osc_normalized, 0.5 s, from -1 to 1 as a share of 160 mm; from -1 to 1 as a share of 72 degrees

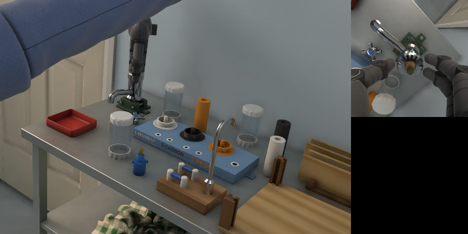R 893 17 939, 0 0 -100, 78 62 0, 54, tips 0 -39 177, 15 37 178, -15 38 178. Camera -181 -831 1425, 77 49 -42, 58 -81 11

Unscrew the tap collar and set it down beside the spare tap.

[-0.006, -0.002, 0.005, 0.000, 0.000, 0.000, 0.29, 0.000, 0.000, 0.000, 0.000, 0.000, 0.000, 0.000, 0.000, 0.000]
